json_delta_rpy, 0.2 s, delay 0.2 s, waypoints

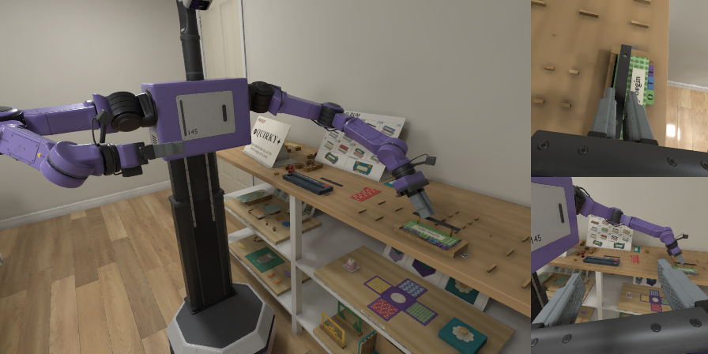R 371 -202 327, -18 98 -7, 95 19 23, 94. L 675 443 74, 66 1 -76, 1 -100 0, 15. Base. Camera 1086 -372 505, -80 49 -35, 54 84 -5

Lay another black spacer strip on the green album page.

{"right": {"position": {"x": 0.4, "y": -0.2, "z": -0.4}}, "left": {"position": {"x": 0.0, "y": 0.0, "z": -6.0}, "rotation": {"roll": -0.2, "pitch": 0.3, "yaw": -0.5}, "grip": 0.00}, "base": {"forward": -0.7, "left": 0.0, "turn_left": -0.1}}
